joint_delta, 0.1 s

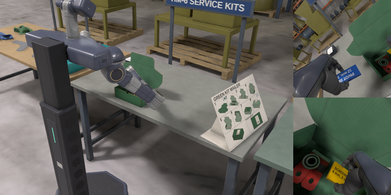R joints 26 47 -86 96 13 -81 66, 495 -33 44, 0 0 -100, 100 0 0, 34, tips 15 13 124, 15 78 125, 6 45 62, -10 43 56, -22 42 51. L joints 71 86 -79 131 58 -79 60, 422 220 242, 9 0 -100, -100 1 -9, 16, tips 15 -25 124, 15 -66 126, 7 -45 63, -10 -43 56, -22 -42 51. Torso joints 588. Base. Camera -804 -1124 965, 68 54 -49, 62 -78 0

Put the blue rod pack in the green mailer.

R507480479476476534509485t501519497i503482497m500499501r500500500l501499501 L500500500500500500500485t502482495i503518495r500500500l501500500 B500500500
